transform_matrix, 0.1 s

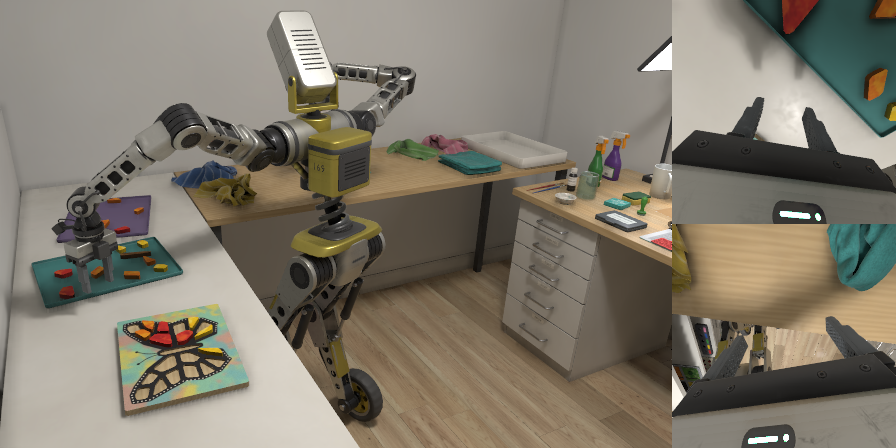R 321 -338 257, 0 0 -100, 0 -100 0, 110. L 117 674 72, 0 0 -100, 22 -98 0, 55. Base. Camera -1119 1179 750, 62 -68 -39, -74 -67 1
right matrix: 1.000 -0.002 0.000 0.321 -0.002 -1.000 0.000 -0.338 0.000 0.000 -1.000 0.257; gripper: 0.110
left matrix: 0.976 0.217 0.000 0.117 0.217 -0.976 -0.003 0.674 -0.001 0.003 -1.000 0.072; gripper: 0.055
base: 0.000 0.000 0.000

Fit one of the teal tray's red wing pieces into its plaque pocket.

right matrix: 1.000 -0.002 0.000 0.321 -0.002 -1.000 0.000 -0.337 0.000 0.000 -1.000 0.257
left matrix: 0.998 -0.060 0.006 0.174 -0.060 -0.998 0.002 0.693 0.006 -0.003 -1.000 0.064
